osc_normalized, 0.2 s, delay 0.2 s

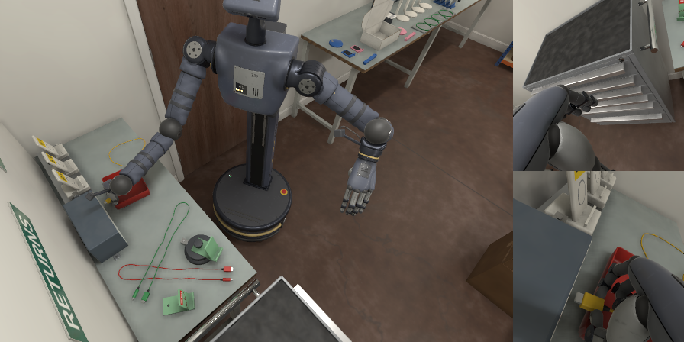R 598 -421 40, 18 -13 -98, -56 -83 1, 6, tips 17 32 107, 20 60 109, 6 45 62, -10 43 56, -22 42 51. L 433 457 322, 0 0 -100, -100 0 0, 96, tips 15 12 123, 21 -106 124, 4 -106 125, -13 -107 122, -28 -104 102. Base. Camera 1020 323 1107, -58 -17 -79, -33 94 4

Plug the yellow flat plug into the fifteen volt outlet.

[0.000, 0.000, 0.000, 0.001, 0.001, -0.007, 1.00, 0.001, -0.012, 0.009, -0.003, 0.012, 0.009, 0.000, 0.000, 0.000, 0.000, 0.000, 0.000, 0.000, 0.000, 0.000, 0.000, 0.000, 0.000, 0.000, 0.000, 0.000, -1.00, 0.000, 0.000, 0.000, 0.000, 0.000, 0.000, 0.000, 0.000, 0.000, 0.000, 0.000, 0.000, 0.000, 0.000, 0.000, 0.000, 0.000, 0.000]
